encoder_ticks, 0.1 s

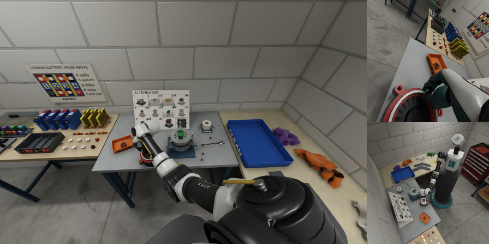R joints 37 -3 63 16 -72 -36, 608 -151 66, -5 -4 -100, 81 58 -7, 0, tips 15 41 123, 24 53 125, 6 52 125, -10 41 58, -21 41 53. Torso joints 443. Base. Head -37 41. Camera 61 -54 733, 60 -45 -66, -60 -80 0
2465,2014,2766,2232,1229,1642,0,15,41,123,24,53,125,6,52,125,-10,41,58,-21,41,53,443,0,0,2048,1626,2519

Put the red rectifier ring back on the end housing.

2470,2012,2832,2223,1160,1666,0,23,85,92,17,29,111,4,29,109,-10,41,57,-21,41,52,443,0,0,2048,1626,2518
